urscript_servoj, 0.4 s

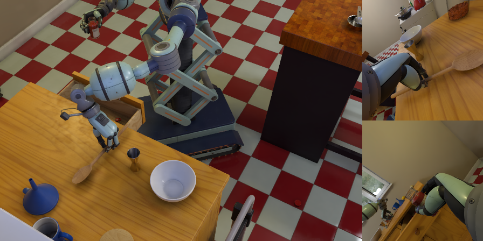R joints 7 39 -34 130 -131 16 -104, 424 -12 929, 0 100 -1, 100 1 5, 36, tips 16 21 124, 20 72 125, 4 72 125, -12 71 121. L joints 111 67 -122 66 -107 103 -48, 467 680 921, 6 6 -100, 72 -69 0, 6, tips 14 -35 125, 25 -54 126, 6 -56 125, -10 -42 57. Torso joints 327. Camera 441 1560 2081, -17 -62 -77, -96 27 0
servoj([0.1188, 0.6814, -0.5886, 2.2611, -2.2800, 0.2745, -1.8169]) # right
rq_move(159) # right
set_thumb([0.016, 0.021, 0.124]) # right
set_index([0.020, 0.072, 0.125]) # right
set_middle([0.004, 0.072, 0.125]) # right
set_ring([-0.012, 0.071, 0.121]) # right
servoj([1.9375, 1.1631, -2.1288, 1.1511, -1.8739, 1.8010, -0.8297]) # left
rq_move(240) # left
set_thumb([0.014, -0.035, 0.125]) # left
set_index([0.025, -0.054, 0.126]) # left
set_middle([0.006, -0.056, 0.125]) # left
set_ring([-0.010, -0.042, 0.057]) # left
set_torso([0.327])

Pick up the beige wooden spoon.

servoj([0.1180, 0.6811, -0.5872, 2.2621, -2.2809, 0.2755, -1.8162]) # right
rq_move(199) # right
set_thumb([0.017, 0.044, 0.118]) # right
set_index([0.020, 0.062, 0.123]) # right
set_middle([0.004, 0.064, 0.123]) # right
set_ring([-0.012, 0.068, 0.121]) # right
servoj([1.8923, 1.0624, -2.0736, 1.2005, -1.7702, 1.8993, -0.6308]) # left
rq_move(255) # left
set_thumb([0.017, -0.054, 0.118]) # left
set_index([0.022, -0.045, 0.123]) # left
set_middle([0.006, -0.050, 0.122]) # left
set_ring([-0.010, -0.044, 0.055]) # left
